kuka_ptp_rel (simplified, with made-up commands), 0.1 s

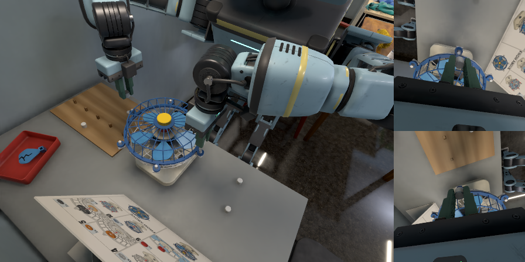R joints 139 54 -101 113 -77 91 -27, 466 -258 225, 0 0 -100, -100 9 0, 17. L joints 139 15 -101 96 109 -82 168, 472 19 221, 0 0 -100, 100 0 0, 17. Torso joints 381. Base. Camera 789 164 644, -59 -31 -75, -55 83 10

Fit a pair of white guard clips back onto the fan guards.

R: PTP_REL {A1 -0.35, A2 -1.05, A3 0.09, A4 -0.10, A5 -0.25, A6 -0.07, A7 -0.67}
R: GRIP(0.0)
L: GRIP(0.0)
